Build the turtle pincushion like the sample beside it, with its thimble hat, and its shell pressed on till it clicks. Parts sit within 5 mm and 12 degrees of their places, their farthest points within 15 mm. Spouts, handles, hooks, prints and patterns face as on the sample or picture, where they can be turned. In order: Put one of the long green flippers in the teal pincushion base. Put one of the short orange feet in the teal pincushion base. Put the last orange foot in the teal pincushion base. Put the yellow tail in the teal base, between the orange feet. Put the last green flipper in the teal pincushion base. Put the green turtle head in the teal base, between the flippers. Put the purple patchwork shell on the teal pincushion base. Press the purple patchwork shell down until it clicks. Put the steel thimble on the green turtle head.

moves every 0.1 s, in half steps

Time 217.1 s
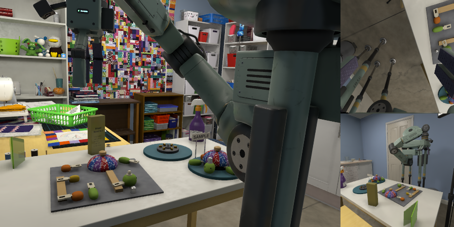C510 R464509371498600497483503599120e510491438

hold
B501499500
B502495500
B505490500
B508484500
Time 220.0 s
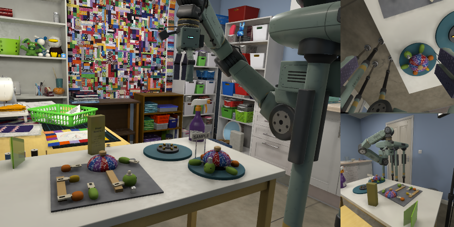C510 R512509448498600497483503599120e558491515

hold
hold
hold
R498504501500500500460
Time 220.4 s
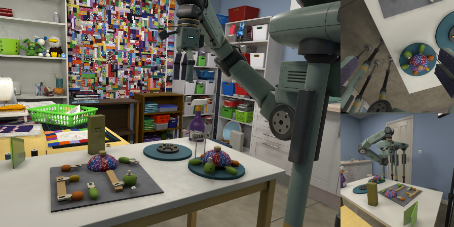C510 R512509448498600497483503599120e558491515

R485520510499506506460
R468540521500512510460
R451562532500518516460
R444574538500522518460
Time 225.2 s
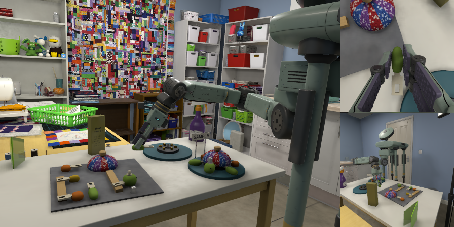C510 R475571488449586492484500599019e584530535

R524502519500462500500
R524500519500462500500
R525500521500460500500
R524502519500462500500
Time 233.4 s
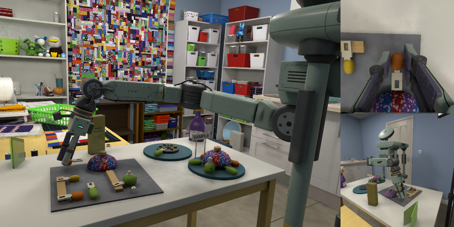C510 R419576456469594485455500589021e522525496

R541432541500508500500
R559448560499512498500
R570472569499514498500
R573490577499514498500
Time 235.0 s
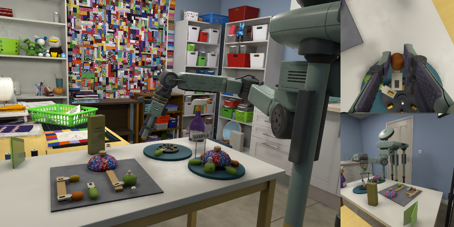C510 R478570516465593498496501600021e587519534

R527538530502506499500
R512526511
hold
R501500502
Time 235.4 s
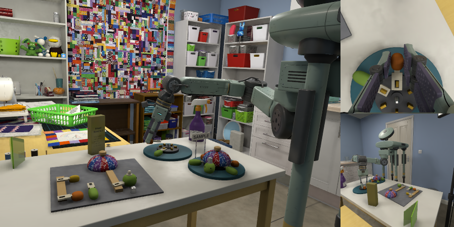C510 R481574518465594499498500600021e591521535

hold
hold
R506504501
R510510500
R511512501
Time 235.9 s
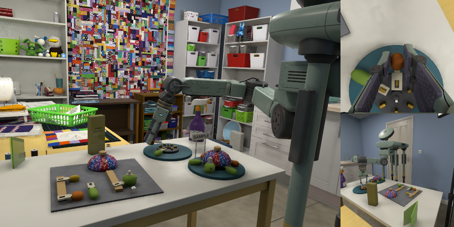C510 R482575518465594500498500600021e592521535

R508512501
R506510501
R503510500
R501510502
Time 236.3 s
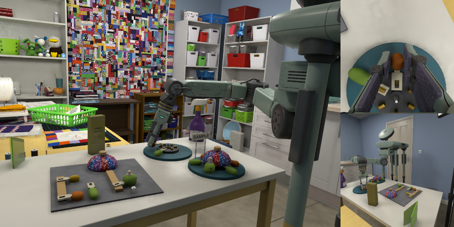C510 R483578518465594499498500600021e593522535

R500512500
R500512500
R500510500
R500508500
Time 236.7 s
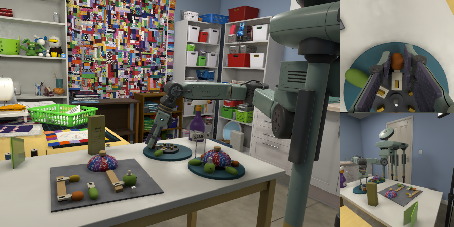C510 R483580518465594499498500600021e593523535

R500506500
hold
hold
hold
R500500500500500500520
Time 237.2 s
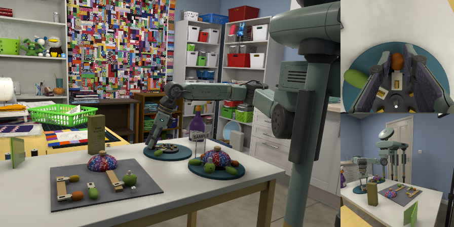C510 R483581518465594499498500600021e593524535

hold
hold
hold
hold
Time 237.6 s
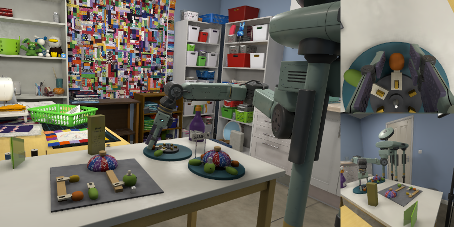C510 R483581518465594499498500600041e593524535

hold
R502486496
R504462492
R499448470500496497503
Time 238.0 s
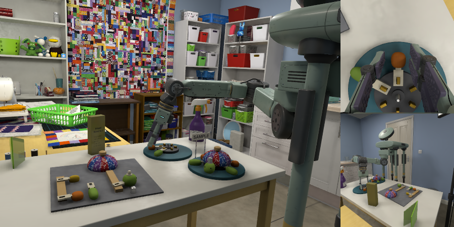C510 R483576517465594500498500600042e594522535

R485454435499490493500
R470470403500486490500
R463486391501486489500
R461496390501486489500
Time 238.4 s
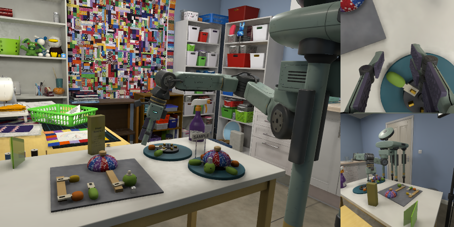C510 R478570500471596497489500599044e581515532

R461500392502484490500
R460502391501484492500
R460500391502486490500
R461500392501486489500
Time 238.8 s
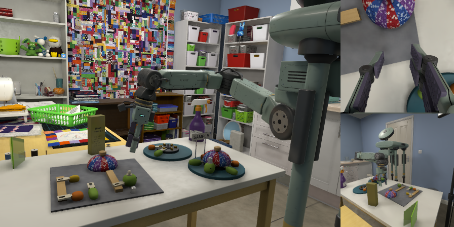C510 R470571478479598496479500598044e562512526

R460500391502484490500
R460500391502484490500
R462500394502486490500
R461500392502486490500
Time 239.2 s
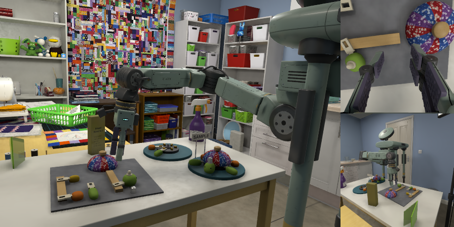C510 R460571453488599496467500594044e542511513

R461502392504486492500
R461500392504484492500
R461500392504484492500
R461502395504486492500
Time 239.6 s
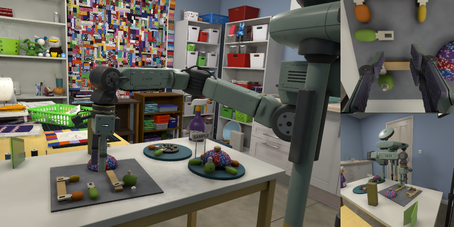C510 R452571431495600498457500590044e524511494

R462504394504486492500
R467506406503488495500
R475514428503490497500
R483514457503494497500
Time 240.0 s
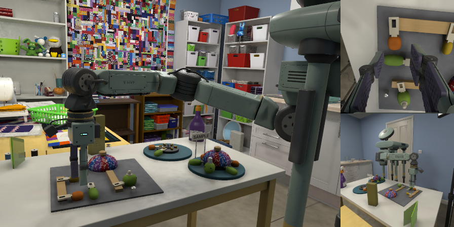C510 R445573413500600500450500586044e513514474

R493508482
hold
hold
R498500501
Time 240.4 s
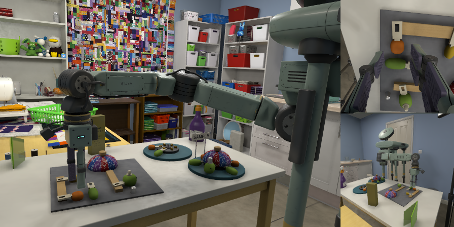C510 R445573412501600500449500586044e512515471

R500510500
R503526500
R503538500
R501544502
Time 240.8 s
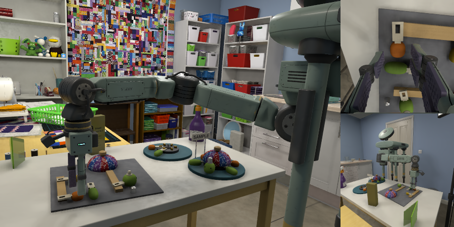C510 R445578412500600500449500586044e512517472

R501536502
R500524500
R500512500
hold
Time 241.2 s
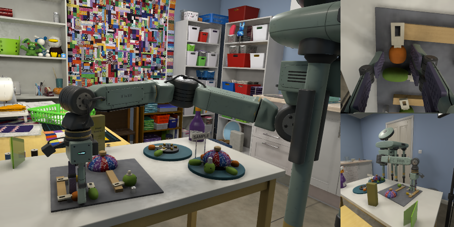C510 R445584412500600500449500586045e512519472

hold
R500500500500500500474
hold
hold
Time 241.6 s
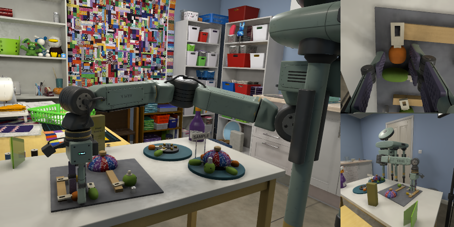C510 R445584412500600500449500586041e512519472

hold
hold
hold
hold
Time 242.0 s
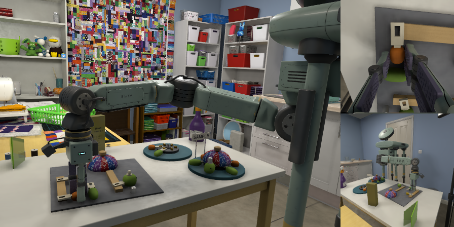C510 R445584412500600500449500586023e512519472

hold
hold
hold
R501474502
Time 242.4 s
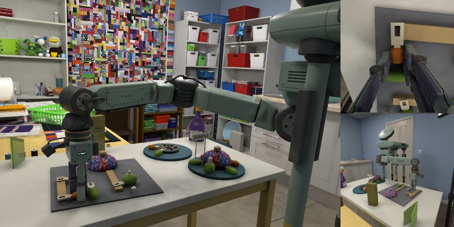C510 R445583412501600500449500586021e512519472

R505450509498498501500
R519442539498494501500
R535458567500492500500
R544474588502490499500
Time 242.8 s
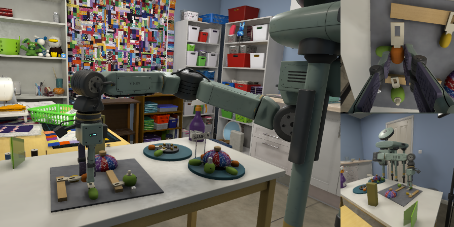C510 R450573421499600500446500584021e516514481

R549490594500488497500
R550496599500488497500
R550498599500488497500
R550496599500488500500e562504581
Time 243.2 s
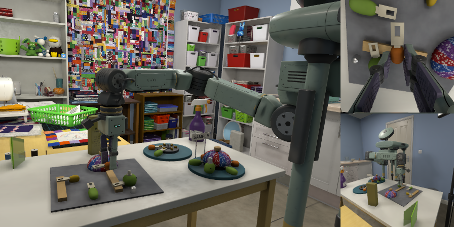C510 R461572441500600500439500579021e527512498

R551498600500488500500
R551498600502488499500
R551498597500488497500
R550496599500488497500
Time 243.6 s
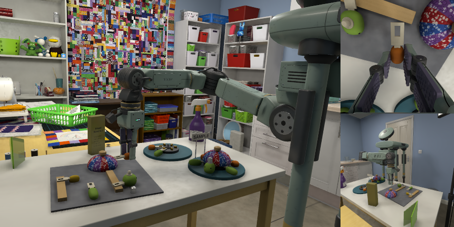C510 R472571462500600500432500573021e542512514

R551496600500488497500
R551498597502488499500
R551498597500488500500
R549498597500488500500
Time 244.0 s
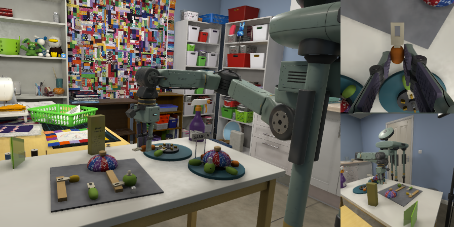C510 R482571482500600500426500567021e559513525

R550498599502488499500
R550496599502488499500
R550496599502488499500
R550496599499488498500
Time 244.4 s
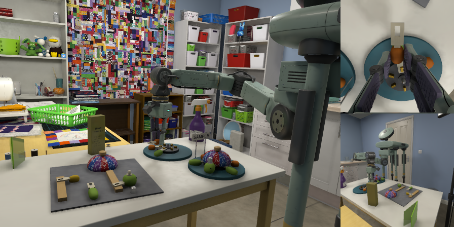C510 R493570502500600500420500560021e576515531

R551498597499488498500
R551496597500488500500
R549498597503488500500
R547504596502490499500
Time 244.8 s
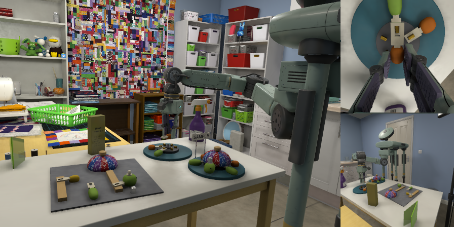C510 R504569523500600500415500553021e592517534

R546512591502490499500
R532528561500492500500
R517538533
R507530512
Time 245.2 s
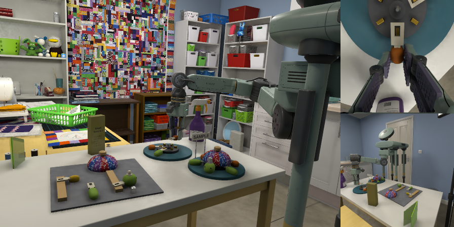C510 R510575534500600500413500549021e600521535

R501512502
hold
hold
hold
R501506502
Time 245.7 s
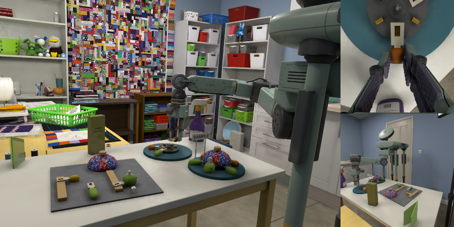C510 R510576534500600500413500549021e600521535

R502514506
R502518506
R501516502
R500512500
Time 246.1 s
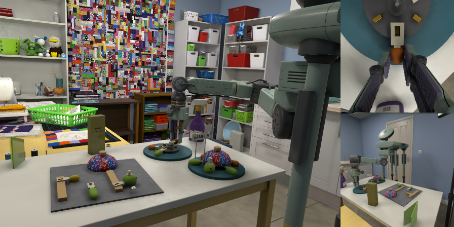C510 R510579535500600500413500549021e601523535

R500510500
R500510500
R500510500
R500508500
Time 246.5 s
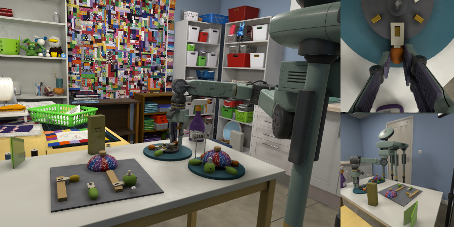C510 R510581535500600500413500549021e601524535

R500506500
R500504500
hold
hold
hold
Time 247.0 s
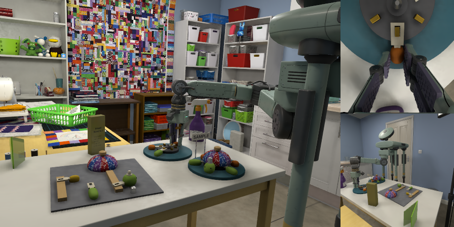C510 R510582535500600500413500549021e601524535

R500500500500500500520
hold
hold
hold
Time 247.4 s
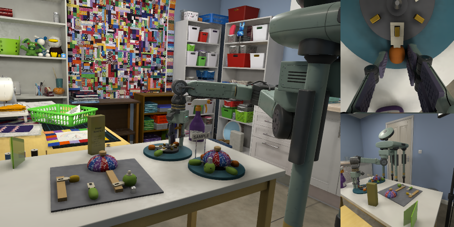C510 R510582535500600500413500549037e601524535

hold
hold
R499486498
R496462495
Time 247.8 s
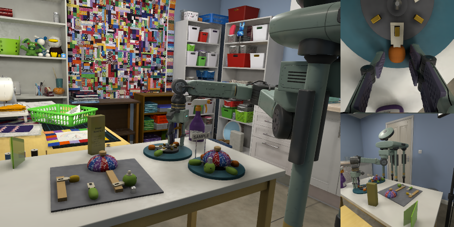C510 R510580535500600500413500550042e601524535

R482448478500502500492
R461448449500508500500
R445460426502512499500
R436474415500514500500
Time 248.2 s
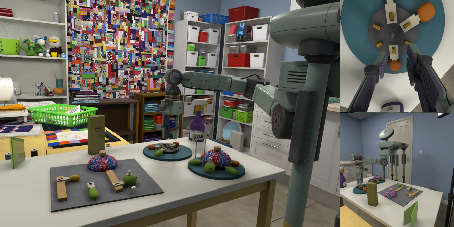C510 R503571526500600500416500554034e593518534

R432484414500514500500
R433490415500514500500
R433492412500514500500
R433492412498514501500e417496478
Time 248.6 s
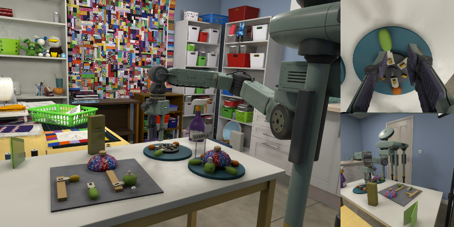C510 R487569506501600500422500563033e576514531

R433490415498514501500
R432490414498514501500
R433490412500514500500
R433490412501514502500
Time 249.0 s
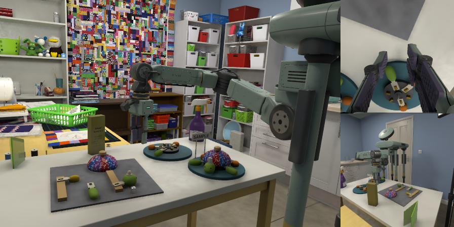C510 R475567490501600500428501570034e558513524

R433490412501514502500
R435492414498514501500
R435490414498514501500
R433490415501514502500
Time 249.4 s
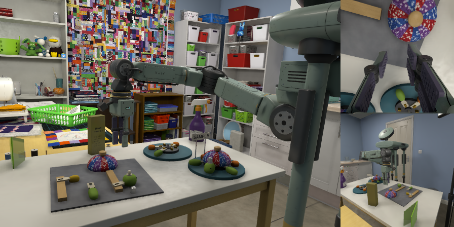C510 R459564470501600500437501578033e541511512

R433490415501514502500
R435492414500514503500
R433492412498514501500
R433494412498514501500
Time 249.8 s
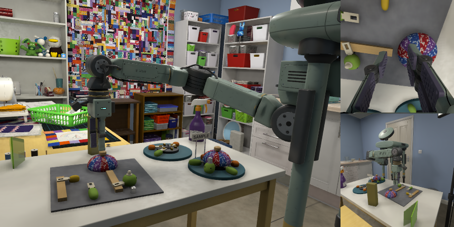C510 R445562452501600500445501584033e526511496

R437508420501514502500
R441532424501514502500
R455548441501510502500
R473556468
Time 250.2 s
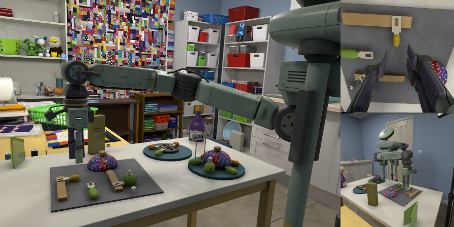C510 R434569437501600500453500588034e515514478

R488544489500502503500
R497522500
hold
hold
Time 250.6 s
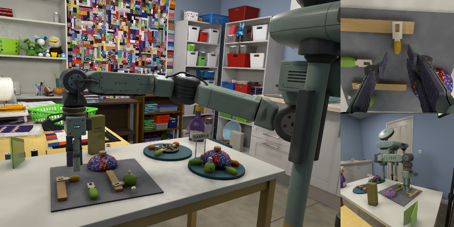C510 R433573437500600500453500588033e514517477

hold
R500516500
R501534502
R501544502
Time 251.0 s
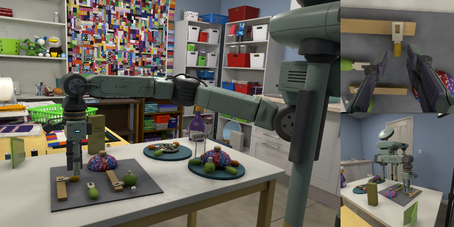C510 R433578437500600500453500588034e514519478

R501542502
R500532500
R500520500
hold
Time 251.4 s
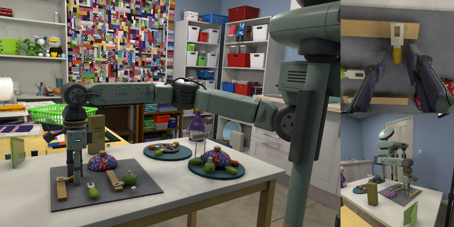C510 R433584437500600500453500588033e513522479

hold
hold
R500500500500500500476
hold
hold
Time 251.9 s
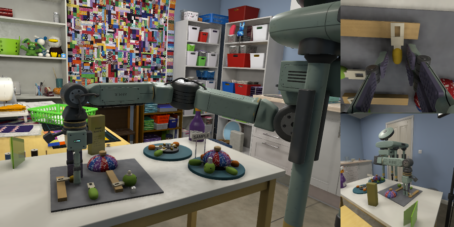C510 R433584437500600500453500588030e513522479

hold
hold
hold
hold
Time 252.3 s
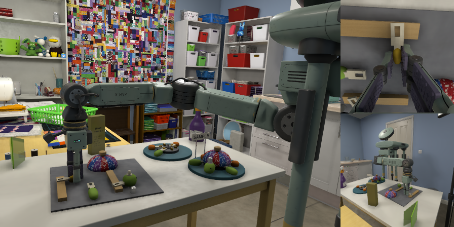C510 R433584437500600500453500588012e513522479

hold
hold
hold
R501472502
R504442505500498500500
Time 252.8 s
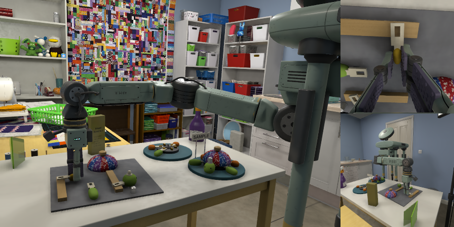C510 R433582437500600500453500588012e514521479

R513414523500490500500
R524414542500480500500
R536430563500470500500
R545454577499464498500
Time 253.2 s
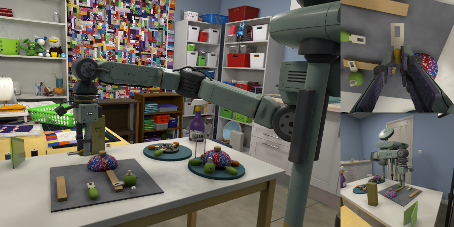C510 R438565445499600500442499581012e519513486

R547482583499462498500
R548496584500460497500
R551508585502460499500
R550510583500460500500
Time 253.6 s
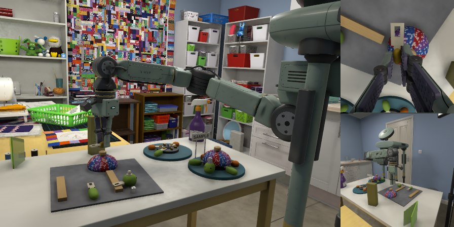C510 R448563462500600500422500562012e529512501

R550512586499460498500
R548512584500460497500
R548514584502460499500
R550514586500460500500
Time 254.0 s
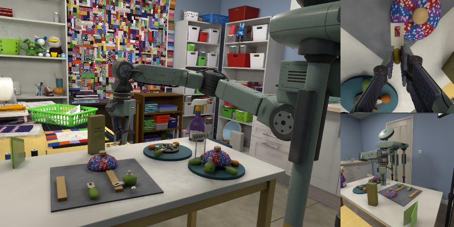C510 R460566482499600500406499533012e542514515

R548512584499460498500
R548512584500460497500
R549512582502460499500
R549512582500460500500
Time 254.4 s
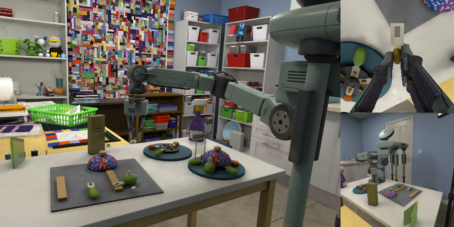C510 R471569499500600500400500505012e555516524

R550512586500460500500
R550512586502460499500
R549512582502460499500
R550514583502460499500
